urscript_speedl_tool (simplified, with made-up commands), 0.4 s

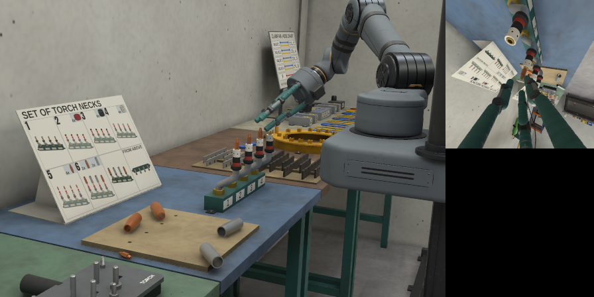R 126 266 1661, -73 57 -38, 64 76 -8, 30. Base. Camera 475, 1 21 98, 100 -3 0

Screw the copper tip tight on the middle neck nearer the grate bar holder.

speedl(in_tool([-0.002, -0.007, 0.002, -0.46, 0.12, -0.53]), a=5)
rq_move(195)
set_base([0.000, 0.000, 0.000])
